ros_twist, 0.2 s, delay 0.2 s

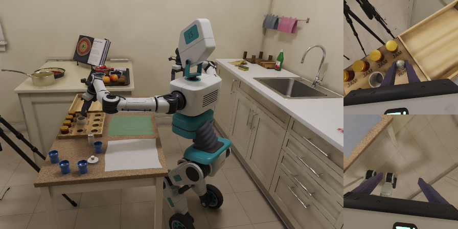R 362 -250 140, 0 0 -100, 0 -100 0, 128. L 608 432 57, 41 18 -89, 41 -91 0, 31. Base. Camera -699 1171 744, 56 -71 -44, -77 -63 4

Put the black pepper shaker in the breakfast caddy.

right_twist: {linear: {x: 0.000, y: 0.000, z: 0.000}, angular: {x: 0.00, y: 0.00, z: 0.00}}
right_gripper: {position: 0.128}
left_twist: {linear: {x: 0.000, y: 0.000, z: 0.000}, angular: {x: 0.00, y: 0.00, z: 0.00}}
left_gripper: {position: 0.046}
cmd_vel: {linear: {x: 0.000, y: 0.000}, angular: {z: 0.00}}
